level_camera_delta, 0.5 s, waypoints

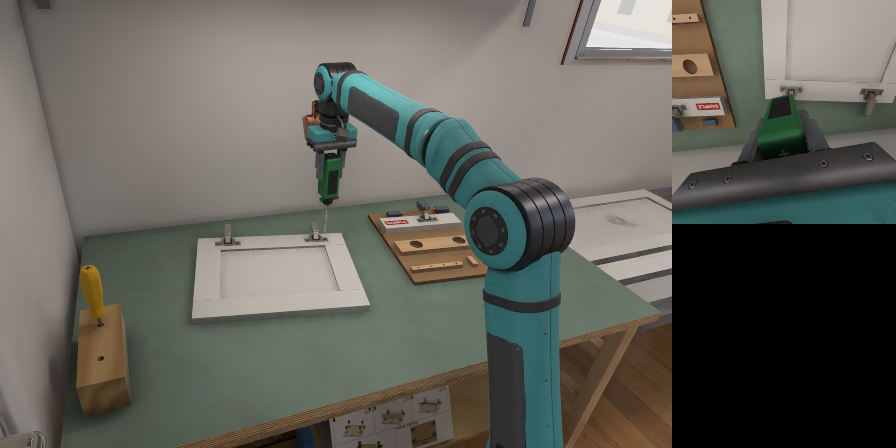R 22 477 1058, 0 100 1, -89 1 -45, 42. Base. Camera 1512, 4 50 86, 100 -8 0

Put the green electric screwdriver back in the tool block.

R440450420500506500490 B500500500
